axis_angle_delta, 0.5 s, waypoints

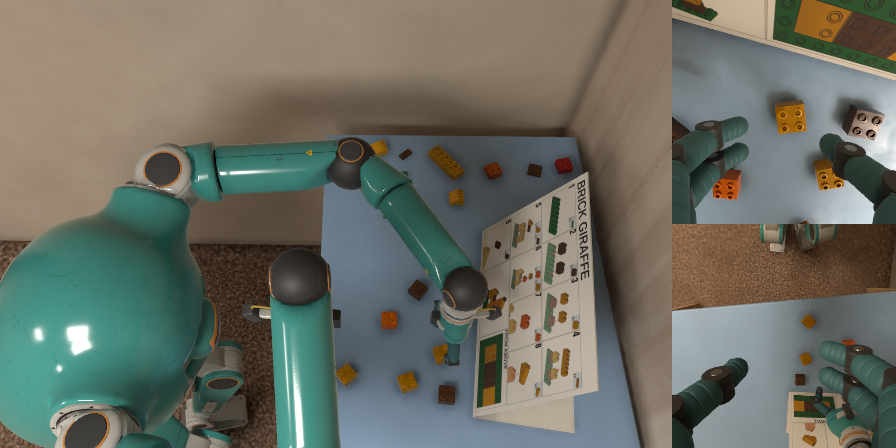R 365 -75 354, 0 0 -100, 0 100 0, 55, tips 0 -37 145, 12 35 146, -12 35 146. L 602 56 76, 0 1 -100, 10 -99 -1, 56, tips 0 37 146, 12 -36 146, -12 -36 146. Base. Camera 438 -396 1253, -5 51 -86, 100 6 -2

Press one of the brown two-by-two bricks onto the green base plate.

right position: 0.0 0.0 0.0; rotation: -0.79 0.60 0.09 0.1; gripper: 5.6; thumb: 0.0 -0.1 0.0; index: 0.0 0.0 0.0; middle: 0.0 0.0 0.0
left position: 0.0 0.0 0.0; rotation: -0.48 -0.87 0.07 0.1; gripper: 5.6; thumb: 0.0 0.0 0.0; index: 0.0 0.0 0.0; middle: 0.0 0.0 0.0
base: 0.1 1.6 -9.4
